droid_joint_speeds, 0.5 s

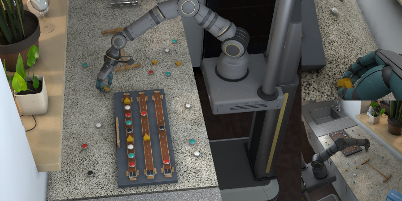R joints 24 46 31 79 8 32 -52, 618 51 20, 0 0 -100, 77 64 0, 16, tips 13 26 104, 20 54 104, 5 54 105. Torso joints 578. Base. Camera 526 1553 1481, -5 -69 -72, -100 9 -3

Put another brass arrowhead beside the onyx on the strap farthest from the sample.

[-0.26, -0.53, -0.01, 0.57, 0.04, -0.25, 0.43, 0.99, 0.000, 0.000, 0.000, 0.000, 0.000, 0.000, 0.000, 0.000, 0.000, 0.000, 0.000, 0.000, 0.000]
